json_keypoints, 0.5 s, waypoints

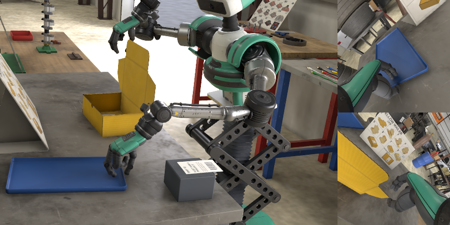R 475 -143 249, 1 -14 -99, 100 8 0, 28, tips 15 26 124, 23 68 125, 6 69 125, -10 40 66, -21 40 59. L 633 453 19, 1 0 -100, -100 4 -1, 26, tips 15 -27 124, 24 -69 126, 6 -67 126, -10 -40 66, -22 -39 60. Base. Camera 1019 1712 688, -36 -87 -34, -93 35 9
{"right": {"points": [474.7, -126.6, 367.6, 451.6, -144.8, 248.8, 499.3, -141.1, 248.6], "thumb": [14.8, 25.6, 124.0], "index": [23.3, 68.2, 125.1], "middle": [6.5, 68.7, 125.0], "ring": [-9.6, 40.4, 66.0], "little": [-21.0, 39.6, 59.3]}, "left": {"points": [632.0, 453.3, 138.7, 610.1, 454.0, 18.5, 656.2, 452.0, 18.9], "thumb": [14.6, -26.6, 124.5], "index": [24.5, -69.0, 125.9], "middle": [6.3, -66.5, 125.8], "ring": [-9.6, -40.2, 65.9], "little": [-21.7, -39.0, 59.9]}, "base": [0.0, 0.0, 0.000]}

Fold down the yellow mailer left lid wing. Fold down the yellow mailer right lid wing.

{"right": {"points": [475.5, -126.2, 367.3, 452.3, -144.4, 248.6, 499.9, -140.6, 248.3], "thumb": [14.7, 25.7, 124.0], "index": [23.3, 68.0, 125.1], "middle": [6.5, 68.5, 124.8], "ring": [-9.7, 40.5, 66.0], "little": [-21.6, 39.5, 58.7]}, "left": {"points": [626.8, 444.4, 187.8, 602.3, 445.5, 68.0, 649.3, 443.6, 67.6], "thumb": [14.6, -26.3, 124.2], "index": [23.7, -68.4, 125.2], "middle": [6.3, -67.8, 124.9], "ring": [-9.7, -40.2, 66.0], "little": [-21.5, -39.0, 60.0]}, "base": [0.0, 0.1, 0.000]}
